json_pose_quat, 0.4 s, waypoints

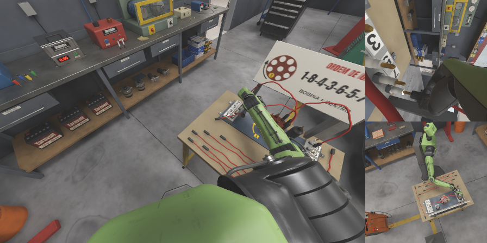R 542 -615 124, 20 -82 -53, 97 22 2, 3, tips 16 34 124, 16 58 125, 7 45 63, -10 43 55. Base. Head -18 56. Camera 118 -23 698, 53 -17 -83, -31 -95 0
{"arm": {"position": [0.542, -0.615, 0.124], "rotation": [0.385, 0.550, 0.680, -0.295], "gripper": 0.003, "thumb": [0.016, 0.034, 0.124], "index": [0.016, 0.058, 0.125], "middle": [0.007, 0.045, 0.063], "ring": [-0.010, 0.043, 0.055]}, "base": [0.000, 0.000, 0.000], "head": [-0.315, 0.977]}

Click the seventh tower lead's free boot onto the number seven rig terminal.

{"arm": {"position": [0.542, -0.615, 0.119], "rotation": [0.387, 0.545, 0.684, -0.293], "gripper": 0.000, "thumb": [0.019, 0.056, 0.115], "index": [0.020, 0.037, 0.116]}}
